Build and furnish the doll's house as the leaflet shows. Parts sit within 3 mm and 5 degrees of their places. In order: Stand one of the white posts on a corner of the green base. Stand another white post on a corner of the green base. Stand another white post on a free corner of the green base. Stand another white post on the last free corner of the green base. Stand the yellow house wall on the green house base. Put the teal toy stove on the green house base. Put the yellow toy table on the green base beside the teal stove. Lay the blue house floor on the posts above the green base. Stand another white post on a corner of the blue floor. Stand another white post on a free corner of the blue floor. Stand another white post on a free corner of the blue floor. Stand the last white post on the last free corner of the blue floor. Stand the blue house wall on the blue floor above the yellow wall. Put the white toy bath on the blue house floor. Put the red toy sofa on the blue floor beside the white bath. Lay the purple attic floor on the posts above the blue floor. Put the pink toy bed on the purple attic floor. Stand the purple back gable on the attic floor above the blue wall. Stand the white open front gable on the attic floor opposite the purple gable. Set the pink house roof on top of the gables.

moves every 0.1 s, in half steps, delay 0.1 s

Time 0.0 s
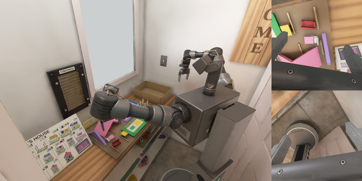C529 R628650577500600500587500550110e672571535 L456670423500600500413500451110e466582365

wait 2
L500500498
L501500496502500498500
L501500494
L499502492502498498500e502504484
L499502490505498497500e505504481
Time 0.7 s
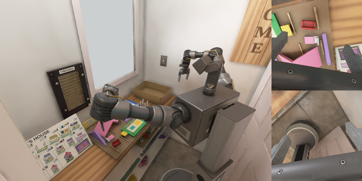C529 R628650578500600500587500550110e672571535 L456670422501600501413501451110e466583363

L502502488505500495500e504510474
L504504488507500495500e504516472
L504506486507500493500e504518470
L506508489509500491500e505522468
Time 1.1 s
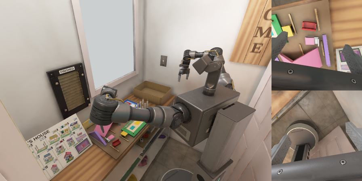C529 R628650578500600500587500550110e672571535 L456670420504600505413505450110e466585359

L507510491509502491500e503526468
L511514494511502492500e503532468
L515514496512504490500
L518516501514506488500
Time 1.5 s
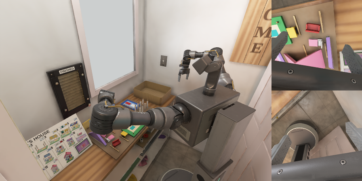C529 R628650578500600500587500550110e672571535 L458673418511599513414516452110e467593350

L521518505514506488500
L523518511516508488500e499546478
L528518518516512486500e495554481
L531518525518514487500e494558489
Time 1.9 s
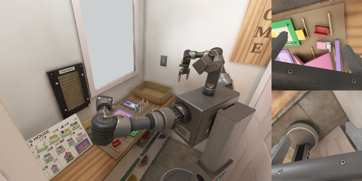C529 R628650577500600500587500550110e672571535 L462677419521595523413529459110e467602345

L534518531518516487500e492552497
L537514538518518489500e490554502
L538510544520520489500e488554510
L541506549520524489500e485550520
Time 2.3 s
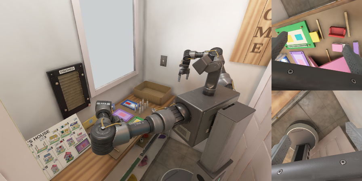C529 R628650577500600500587500550110e672572535 L470680426533589531412541475110e465614346

L543504553520526489500e484544528
L544502555520526491500e483542534
Re498500500 L544498555519528495500e482536540
L544496555517530496500e479530547
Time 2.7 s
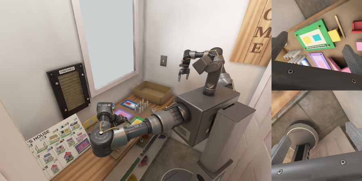C529 R628650578500600500587500550110e672571535 L479681437545582536413549497110e461622352

L546494559514532498500e477520559
L544500557510530501500e476514567
L537502550507528505500e478502565
L534504545505528509500e479492570
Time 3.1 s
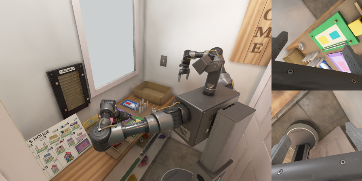C529 R628650578500600500587500550110e672571535 L488681449553578532415549520110e457626366

L526504540500528512500e485480575
L521506535498526516500e483476576
L513504532497524518500e489468571
L506502529497524522500e494456570
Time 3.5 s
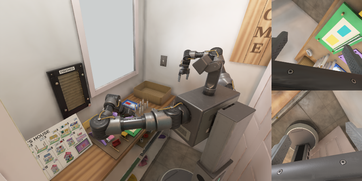C529 R628650577500600500587500550110e672571535 L493682457551583522417541537110e454621381

L497498522494522523500e498448566
L489494517494520525500e502440557
L484490514494518525500e506440553
L478488509494516525500e509440546
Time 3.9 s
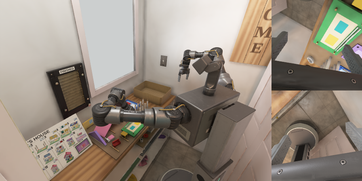C529 R628650578500600500587500550110e672571535 L492681461539591513417528549110e454609393

L473486506494512525500e512438538
L467484501494510525500e515440533
L466482499494510525500e516442527
L466480497494508523500e517446523
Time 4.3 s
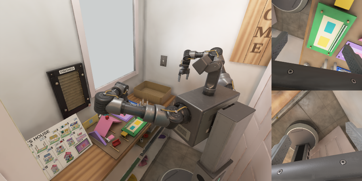C529 R628650578500600500587500550110e672571535 L486678462523597506418516555110e457597400

L466478497495506521500e517450519
L468480497495504518500e516456515
L472482496496502516500e515462510
L474482496496502514500e515466510
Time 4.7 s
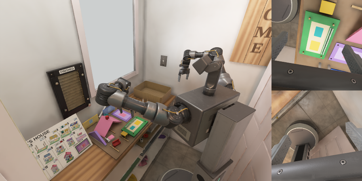C529 R628650578500600500587500550110e672571535 L479674462509600502419506558110e460587403

L481484495498502512500e513472506
L484488498499502510500e510480503
L490492497e506488503
L494496499
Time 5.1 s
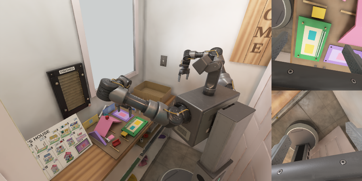C529 R628650578500600500587500550110e672571535 L475671461501600500419501559110e462584404

L498498500500500502500
hold
hold
L508504513500500500490
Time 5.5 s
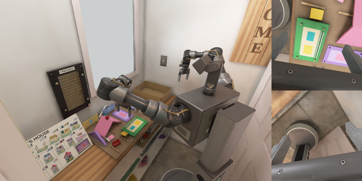C529 R628650578500600500587500550110e672571535 L475671461500600500419500559110e463583404

L516512529500500500466
L525522552
L534528572500500500460
L542532585500500500471
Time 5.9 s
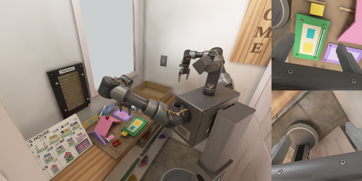C529 R628650577500600500587500550110e672571535 L478674468500600500419500559070e465584415

L545536590500500500473e532512600
L547536594e538514599
L545536592
L545536592
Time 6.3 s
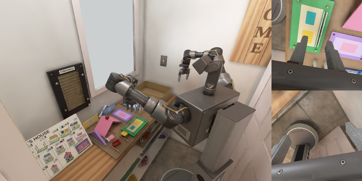C529 R628650578500600500587500550110e672571535 L487680485500600499419500559036e470586431

L543536591
L545536592
L545536590
L545536592e567534581
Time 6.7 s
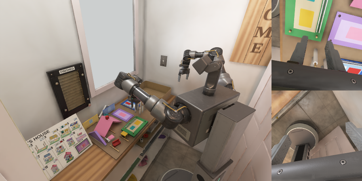C529 R628650578500600500587500550110e672571535 L496688504500600499419500559036e481592450

L543534589e573536578
L542534587e575538570
L539532581e574542562
L528528559e560534545
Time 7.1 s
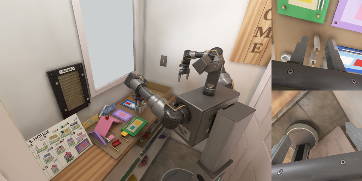C529 R628650578500600500587500550110e672571535 L505695523500600499419500559036e496600467

L517522535
L506512517
L499504504
hold
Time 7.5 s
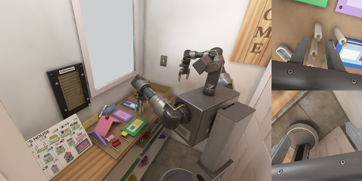C529 R628650578500600500587500550110e672571535 L510700532500600499420500559036e506606474

hold
hold
L500510500
L498522502
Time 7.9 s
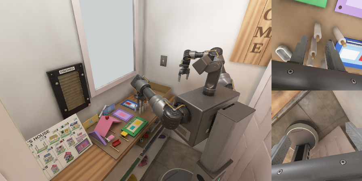C529 R628650578500600500587500550110e672571535 L510700532500600500419500559036e505607474

L498540502e495536503
L498552500e497548506
L498554500
L500544500
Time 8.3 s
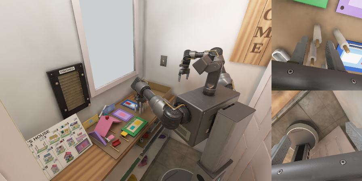C529 R628650578500600500587500550110e672571535 L509709532500600500419500559036e506615475

L500532500
L500518500
L500508500
hold
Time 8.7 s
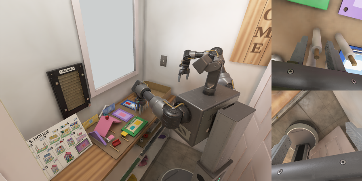C529 R628650578500600500587500550110e672571535 L509715532500600500419500559036e506618475

hold
L500500498500500498473
hold
hold
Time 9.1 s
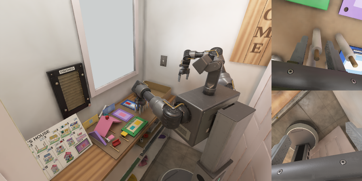C529 R628650578500600500587500550110e672571535 L509715532500600500419500559031e506619475

hold
hold
hold
L500498500
L500482500
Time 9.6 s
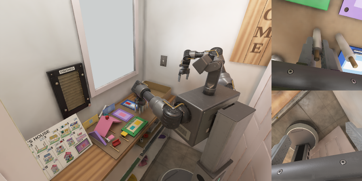C529 R628650578500600500587500550110e672571535 L509715532501600500419500559017e506619475

L497464495
L487444480
L472436457
L456454431
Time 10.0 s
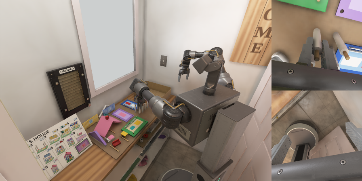C529 R628651578500600500587500550110e672571535 L507705528500600500419500559017e499611471

L443480411e413464430
L438498404
L436500403
L438498404
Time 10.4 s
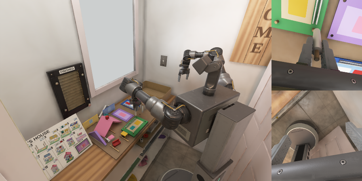C529 R628650578500600500587500550110e672571535 L494703509501600500419500559017e481605455

L440500404498500502500
L440500402e442490416
L440500404e445488409
L439502406e445508405
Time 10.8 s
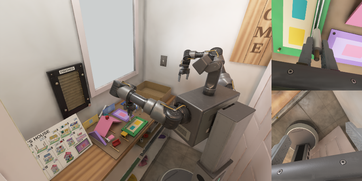C529 R628650578500600500587500550110e672571535 L483703492500600500420500559017e471604442

L446506415
L459512437
L475518462
L490514484
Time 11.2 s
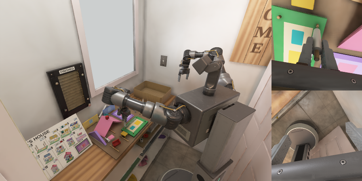C529 R628650577500600500587500550110e672571535 L472704476500600500420500559017e461606425

hold
hold
hold
hold
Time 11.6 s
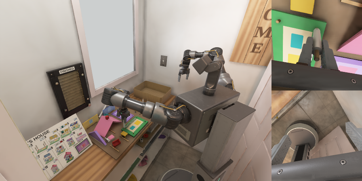C529 R628650578500600500587500550110e672571535 L472706475500600499419500559017e460607423

L502502500
L502506502
L502508502
L500508500
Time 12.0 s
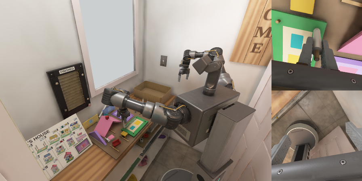C529 R628650578500600500587500550110e672571535 L472707475500600499419500559017e460607424

L500508500
L500510500
L500510500
L500510500
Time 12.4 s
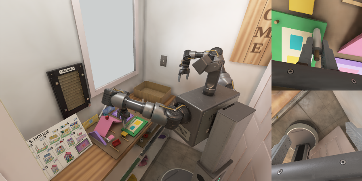C529 R628650577500600500587500550110e672571535 L472709475500600499419500559017e460609424

L500510500
L500510500
L500506500
hold
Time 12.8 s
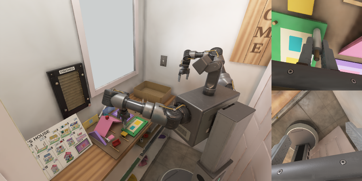C529 R628650578500600500587500550110e672571535 L472711475500600499419500559017e460610424

hold
L502502500
L502504500500500500512
hold
hold
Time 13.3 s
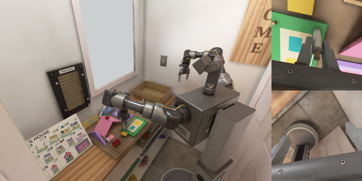C529 R628650577500600500587500550110e672571535 L472711475500600499419500559028e460610425

hold
L498496498
L498482498
L502464502
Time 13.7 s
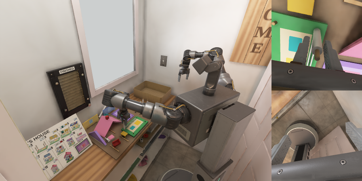C529 R628650578500600500587500550110e672571535 L472710475500600499419500559029e460610424

L513442518
L525430536500500500504
L543448563e530466555
L556476585500500500506e542480581
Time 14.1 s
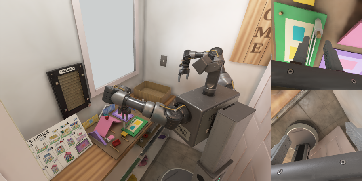C529 R628650577500600500587499550110e672571535 L477698482500600500419500559033e464603429

L562496596
L564502599
L564502597
L564502597
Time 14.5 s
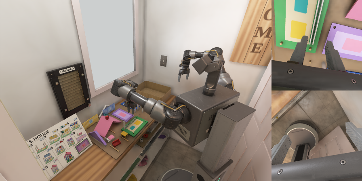C529 R628650578500600500587500550110e672571535 L490698502500600499419500559036e475603448

L564500597
L565502595e583510581
L564502597e591512578
L562502596e600518576
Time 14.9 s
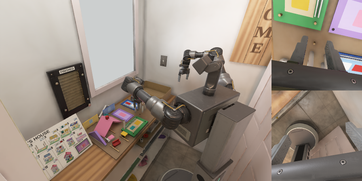C529 R628650578500600500587500550110e672571535 L504698522500600499419500559036e493606466

L561502592e609522571
L556504583
L543504565
L528508545502498500500
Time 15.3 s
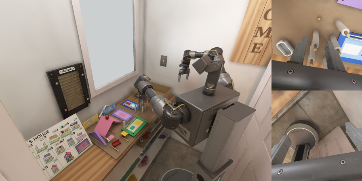C529 R628650578500600500587500550110e672571535 L515699539500600499420501559036e516612479

L511506522
hold
hold
hold
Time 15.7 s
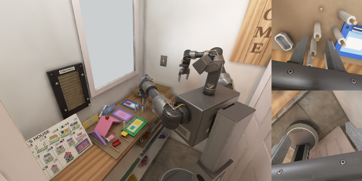C529 R628650577500600500587500550110e672571535 L517700542500600500419500559036e520614481

hold
L500510502
L498524502
L498542500
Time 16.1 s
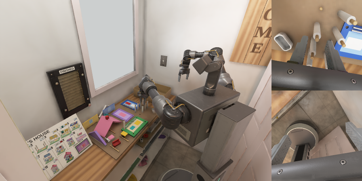C529 R628650578500600500587500550110e672571535 L517702542500600500419500559036e521616481

L498552500
L500554500
L500544500
L500530500
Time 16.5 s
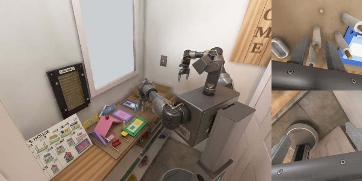C529 R628650578500600500587500550110e672571535 L517712542500600500419500559036e523624482

L500520500
hold
hold
hold
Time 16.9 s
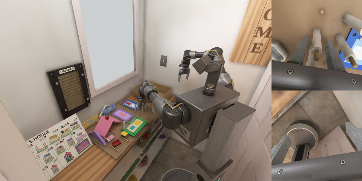C529 R628650578500600500587500550110e672571535 L517715542500600500419500559036e524626482

L500500500500500500473
hold
hold
hold
hold
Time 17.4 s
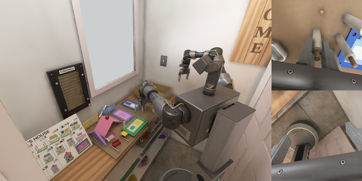C529 R628650578500600500587500550110e672571535 L517715542500600500419500559018e524626482

hold
L500492498
L500476498
L496456489
L492438471
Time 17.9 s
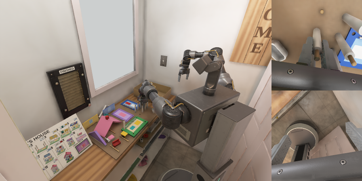C529 R628650578500600500587500550110e672571535 L517713542500600500419500559017e523624482

L484442445
L476464418e385444442
L471486399e379462429
L470496390e392476427
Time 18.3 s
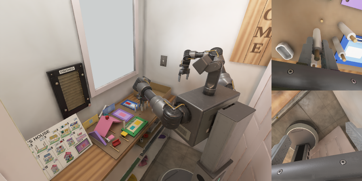C529 R628650578500600500587500550110e672571535 L513703529499600501419499559017e498610470

L472500393e406486427
L472502393e418486427
L472502393
L470502392
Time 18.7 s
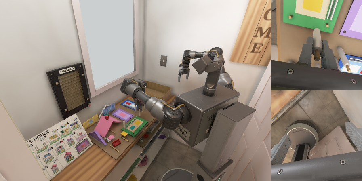C529 R628650578500600500587500550110e672571535 L507702510500600501419499559017e484608459

L470500392
L470500392
L472500393
L471500395
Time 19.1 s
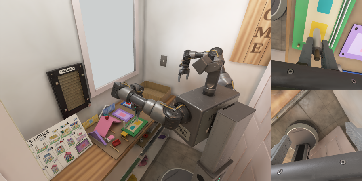C529 R628650577500600500587500550110e672571535 L500703485500600501419500559017e467607438

L471502397e460496415
L472504403
L480510420
L485516449
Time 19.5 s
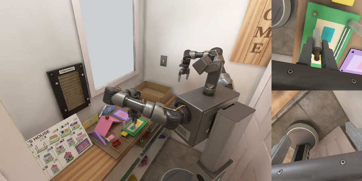C529 R628650578500600500587500550110e672572535 L495703467500600500419500559017e461607424

L494516475
L497508491
hold
hold
